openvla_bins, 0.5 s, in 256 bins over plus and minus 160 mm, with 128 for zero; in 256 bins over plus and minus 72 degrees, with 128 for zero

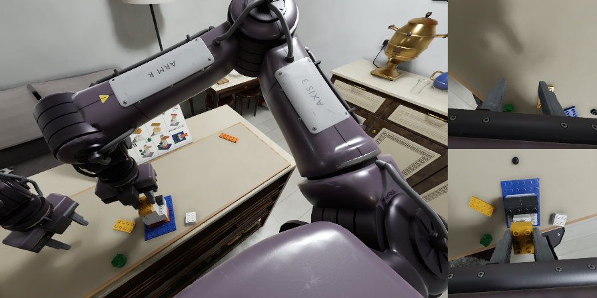R -214 141 442, 0 68 73, 94 -26 24, 31. L -403 228 442, 0 68 73, 20 -72 67, 50. Base. Camera 581, 0 -68 -73

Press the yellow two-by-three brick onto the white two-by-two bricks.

128 132 131 128 129 129 3 128 128 128 128 128 128 115 128 128 128
